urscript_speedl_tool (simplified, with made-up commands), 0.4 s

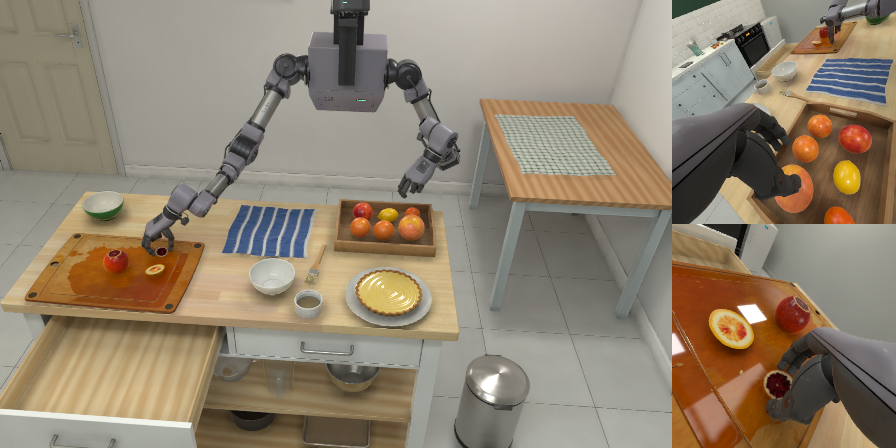R -584 1276 1597, 0 100 0, -94 0 -33, 42, tips 15 16 124, 23 73 125, 5 73 125, -12 41 59, -27 39 54. L 275 1094 1733, -12 96 26, 67 -11 74, 44, tips 15 -17 124, 23 -76 125, 5 -76 125, -11 -40 66, -27 -38 60. Base. Camera 1452, 1 58 81, 100 -2 0

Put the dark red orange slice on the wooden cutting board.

right: speedl(in_tool([-0.002, -0.001, -0.001, 0.00, 0.00, 0.00]), a=5)
right: rq_move(144)
right: set_thumb([0.000, -0.018, 0.003])
right: set_index([0.000, 0.007, 0.003])
right: set_middle([0.000, 0.005, 0.002])
right: set_ring([0.000, 0.000, 0.000])
right: set_little([0.000, 0.000, 0.000])
left: speedl(in_tool([0.000, 0.000, 0.000, 0.00, 0.00, 0.00]), a=5)
left: rq_move(138)
left: set_thumb([0.000, 0.000, 0.000])
left: set_index([0.000, 0.000, 0.000])
left: set_middle([0.000, 0.000, 0.000])
left: set_ring([0.000, 0.000, 0.000])
left: set_little([0.000, 0.000, 0.000])
set_base([0.000, 0.000, 0.000])
